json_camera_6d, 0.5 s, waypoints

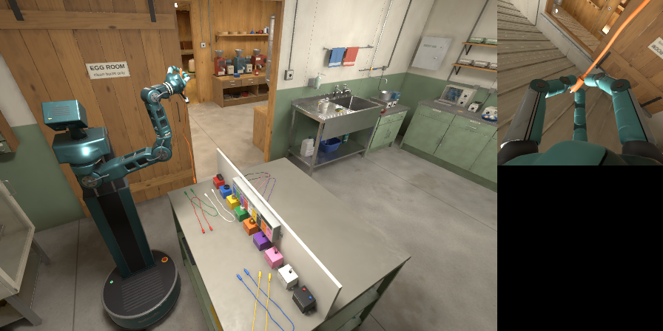R -338 -452 1123, 1 -70 71, -100 -2 -1, 16, tips 0 -15 152, 15 8 152, -15 8 151. Base. Camera 1943, 3 -83 -56
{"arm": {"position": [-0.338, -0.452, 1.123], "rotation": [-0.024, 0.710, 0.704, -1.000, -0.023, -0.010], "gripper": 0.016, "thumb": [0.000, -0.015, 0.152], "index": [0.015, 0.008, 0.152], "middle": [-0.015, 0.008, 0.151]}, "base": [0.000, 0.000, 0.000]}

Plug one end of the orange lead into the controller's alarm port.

{"arm": {"position": [-0.367, -0.492, 1.084], "rotation": [-0.027, 0.610, 0.792, -1.000, -0.027, -0.012], "gripper": 0.001, "thumb": [0.000, -0.009, 0.149], "index": [0.011, 0.004, 0.150], "middle": [-0.015, 0.005, 0.151]}, "base": [0.000, 0.000, 0.001]}
